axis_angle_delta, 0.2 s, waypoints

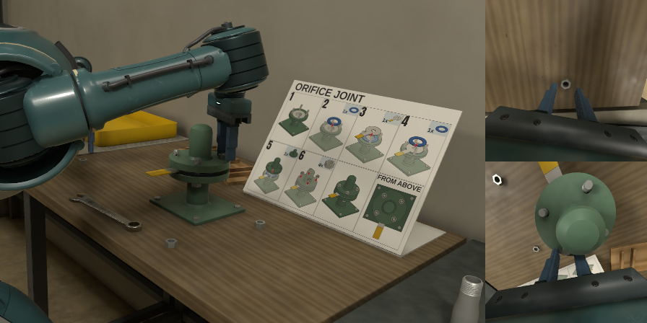R 463 69 127, 1 -1 -100, -10 100 -1, 27. L 218 463 38, 1 -8 -100, -100 -9 0, 34. Base. Camera 53 -894 412, 41 87 -28, 91 -40 8

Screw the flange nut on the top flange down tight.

right position: -0.1 0.3 0.0; rotation: -0.02 0.01 1.00 27.2
left position: 0.0 0.0 0.0
base: 0.0 0.0 0.0
